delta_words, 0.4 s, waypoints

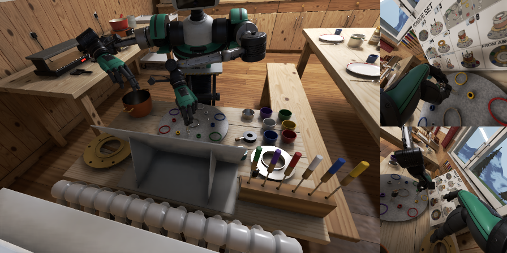R -268 317 608, 20 97 -16, 73 -25 -63, 96, tips 15 -12 123, 23 106 124, 6 106 125, -10 40 67, -21 39 60. L -50 460 555, 7 99 -12, -40 14 91, 16, tips 15 -32 124, 24 -63 125, 7 -64 124, -10 -42 56, -22 -42 51. Base. Camera 1261, -5 67 74, 100 7 0

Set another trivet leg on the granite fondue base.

R up 1 away 1 tipaway 0t500500500i500500500m500500500r500499500l500500500 L left 1 down 11 tipaway 1 cw 5 close 14t504467484i497518493m499517492r500501501l500500500 B500500500
